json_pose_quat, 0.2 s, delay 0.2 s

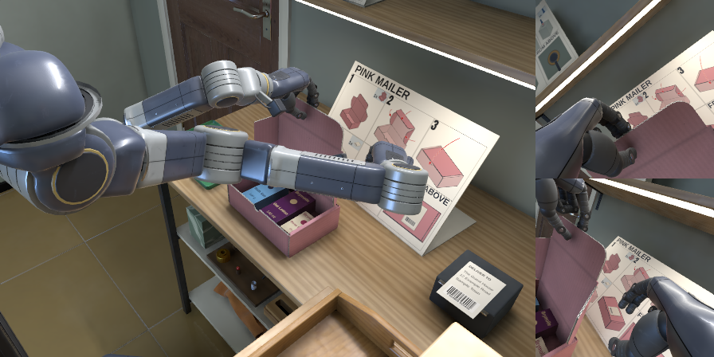R 619 -251 198, 20 42 -89, 80 45 39, 42, tips 15 18 124, 23 75 125, 6 75 125, -10 40 66, -21 39 60. L 621 -62 266, 50 0 -87, -87 0 -50, 9, tips 15 -34 124, 24 -58 126, 6 -58 126, -10 -40 66, -22 -39 60. Base. Camera 5 -684 789, 49 60 -63, 77 -63 -1
{"right": {"position": [0.619, -0.251, 0.198], "rotation": [0.016, -0.467, -0.852, -0.238], "gripper": 0.042, "thumb": [0.015, 0.018, 0.124], "index": [0.023, 0.075, 0.125], "middle": [0.006, 0.075, 0.125], "ring": [-0.010, 0.040, 0.066], "little": [-0.021, 0.039, 0.060]}, "left": {"position": [0.621, -0.062, 0.266], "rotation": [0.183, -0.682, 0.684, -0.182], "gripper": 0.009, "thumb": [0.015, -0.034, 0.124], "index": [0.024, -0.058, 0.126], "middle": [0.006, -0.058, 0.126], "ring": [-0.010, -0.040, 0.066], "little": [-0.022, -0.039, 0.060]}, "base": [0.000, 0.000, 0.000]}

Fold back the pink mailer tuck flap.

{"left": {"position": [0.620, -0.062, 0.267], "rotation": [0.188, -0.681, 0.684, -0.185], "gripper": 0.000, "thumb": [0.015, -0.036, 0.123], "index": [0.024, -0.052, 0.125], "middle": [0.006, -0.054, 0.125]}}
